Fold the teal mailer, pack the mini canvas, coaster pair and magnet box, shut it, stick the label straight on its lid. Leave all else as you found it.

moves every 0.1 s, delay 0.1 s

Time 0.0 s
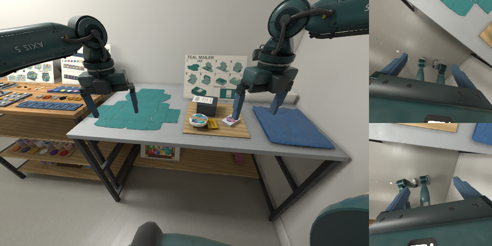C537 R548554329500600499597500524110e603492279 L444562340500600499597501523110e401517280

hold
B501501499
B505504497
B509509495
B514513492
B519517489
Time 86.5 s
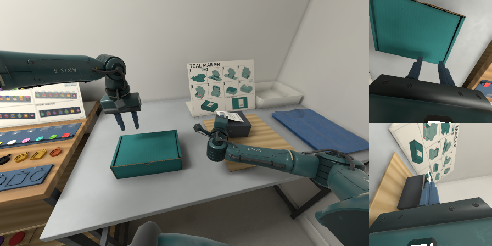C537 R539584376527507596502400507000e596577300 L447582346500600500402500481040e409514283

R468479477500481501500e512488498
R465493474501474501500
R465498474501470501500
R465501474501468501500
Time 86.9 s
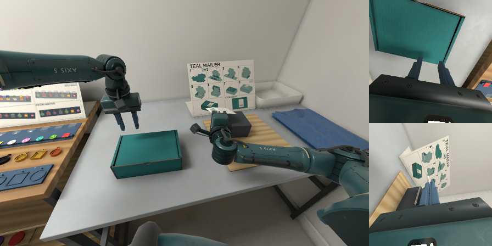C537 R526576367498507600501400507000e600572299 L447582346500600500402500481040e409514283

R465501474500467502500
R465501474500468502500
R465502474500468501500
R464502474501467501500
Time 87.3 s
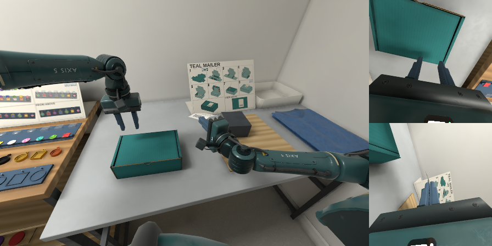C537 R511576355453505588500400506000e610567292 L447582346500600500402500481040e409514283

R465502474501467502500
R465502474500467502500
R465503474500468501500
R463506473500467501500
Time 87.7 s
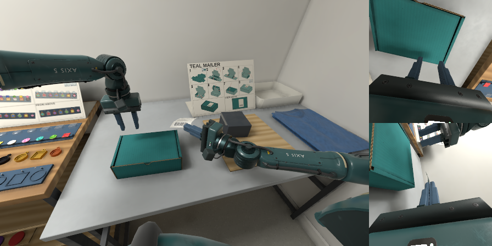C537 R496576344417503556500400505000e613565289 L447582346500600500402500481040e409514283

R464508474500469501500
R464510472500478501500
R463509471500487500500
R475505481500494500500
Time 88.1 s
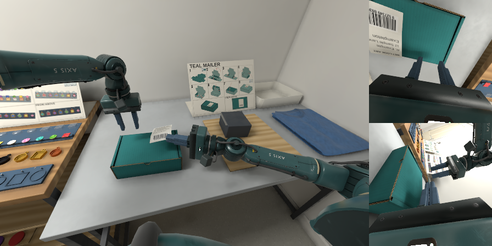C537 R481580331402501521499400504000e605578290 L447582346500600500402500481040e409514283

R491502494
hold
R501500500
R501501500 L504501501
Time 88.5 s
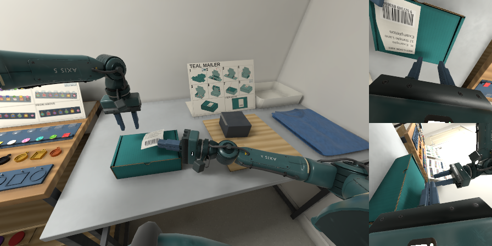C537 R477581328402501518499400504000e602579294 L447582346500600500402500481040e409514283

R501506500 L523505503500501500500
R501513500 L544510505
R502515500500501500500 L550519506500502500500e536509517
R502516500 L544525506e535512516
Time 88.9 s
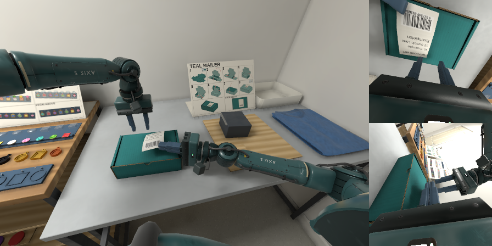C537 R477584328402501518499400504000e601581292 L460585348500600500402500482040e415515287

R500515500 L525517504
R500514500 L509508501
R500509500 L500510500
L500519500
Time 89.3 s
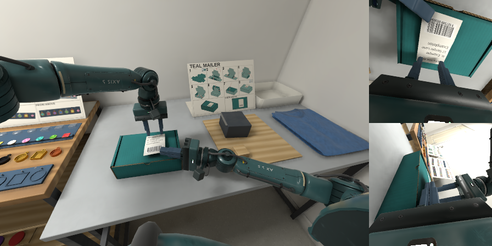C537 R477590328402501519499400504000e600588287 L469592349500600500401500483040e425519291

L500521501
L500517501
R500500499 L499511500
hold
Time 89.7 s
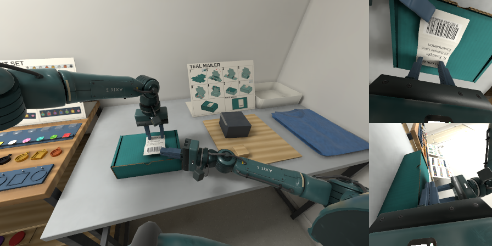C537 R477591329402502519499400504000e600589287 L469597350500600501401500483040e425522292

hold
R500500499500500500512
hold
hold
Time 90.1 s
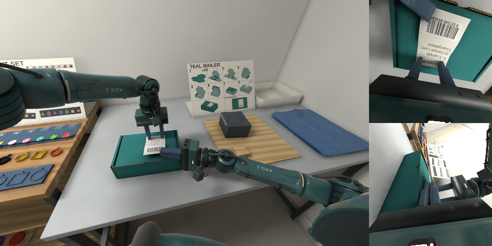C537 R477590329402501519499400503007e600588287 L469597350499600501401500483040e425522292

hold
R501503500
R507502498
R514502497
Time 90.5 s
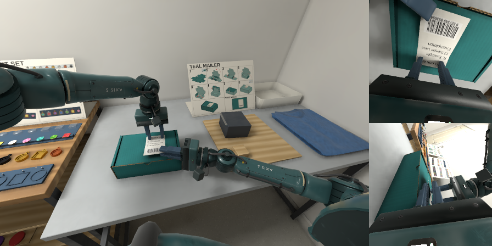C537 R477590329402502519499400503011e600588288 L469597350500600501402500483040e425522292

R520502496
R522501497499500500507
R531493496499500499500
R542486494499500497509 L500509500
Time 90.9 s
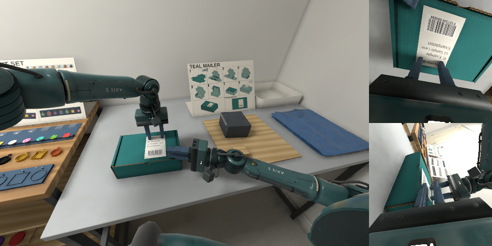C537 R485588327402502519499400503017e605587283 L469597350500600501402500483040e425522292

R546480492500500497500 L500502499
R545479492501500496506 L500494496
R541480492501500497500e527467472 L502493484
R537481492501500497500e523464475 L505494471
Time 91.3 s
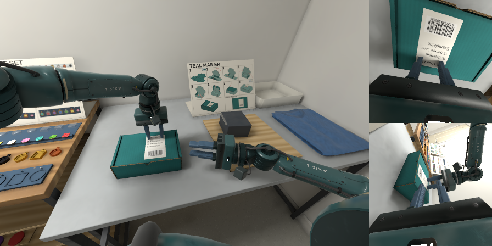C537 R505581323402507519493400503030e619574272 L469596348500600500401500483040e424521291

R528485493e516466483 L505502472
R513492497 L502511485
R503498500500499500500 L500515496
R500500501 L500510499
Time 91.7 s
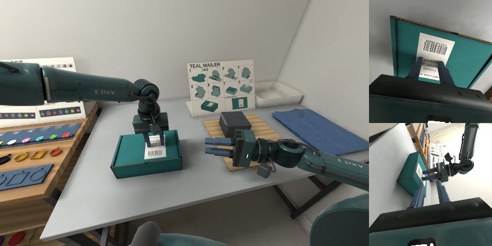C537 R514576321402509519491400502030e626561265 L470597339500600500401500483040e420517289

L500505499
L500497499
L502492490
L505492472
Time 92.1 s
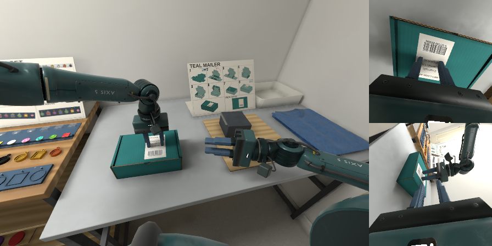C537 R514576321402509519491400502030e626561264 L471596338500600500401500483040e420517289

L505500467
L503511480
L501515495
L500510500
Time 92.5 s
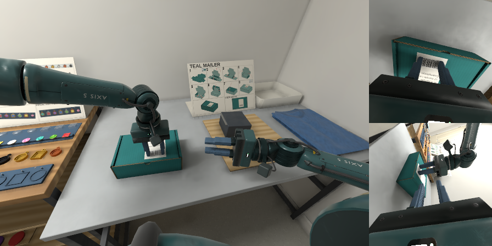C537 R514576321402509519491400502030e626561265 L472598329500600500401500483040e417513287

hold
hold
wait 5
L500495500
R500501502 L497482500499501499505
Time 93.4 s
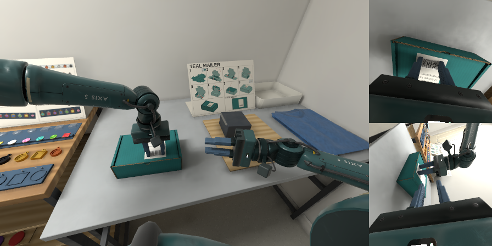C537 R514576321402509519491400502030e626561265 L472598329500600501402500483040e417514287

R500500501 L486468498
L472463495500500500507e477480480
L459471492e469483476
L452482491500500500505e464491474
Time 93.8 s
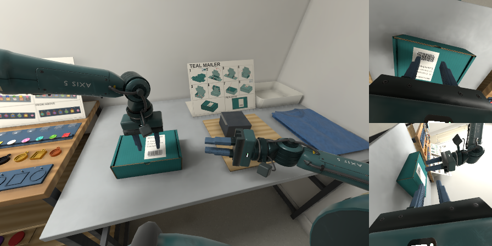C537 R514576321402509519491400502030e626561265 L466586328500600500401500483050e411508281

L448487490
L448488490499500500505
L448489490
L451490491
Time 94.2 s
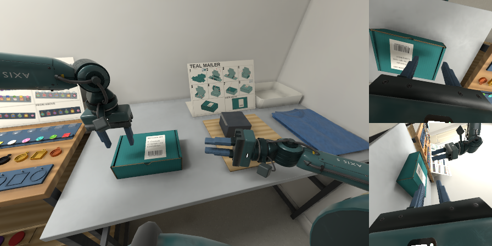C537 R514576321402509519491400502030e626561265 L445580323501600500401501483060e395506269

L469493494500500501500
L490498498
hold
hold
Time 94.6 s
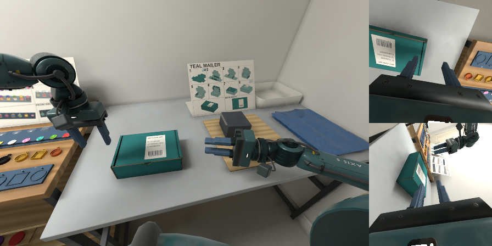C537 R514576321402509519491400502030e626561265 L431577320500600500401500483060e387507261

hold
L500500500
hold
hold
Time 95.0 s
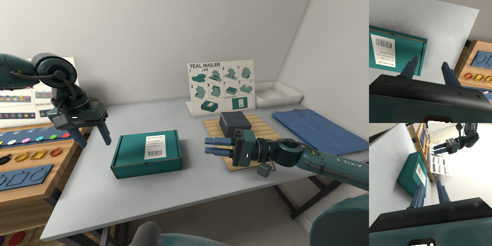C537 R514576321402509519491400502030e626561265 L431577321500600500401500483060e387507261

hold
hold
hold
hold
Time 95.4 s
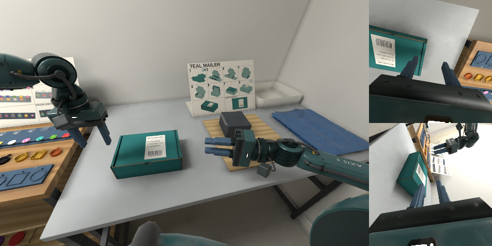C537 R514576321402509519491400502030e626561265 L431577321500600500401500483060e387507261

done
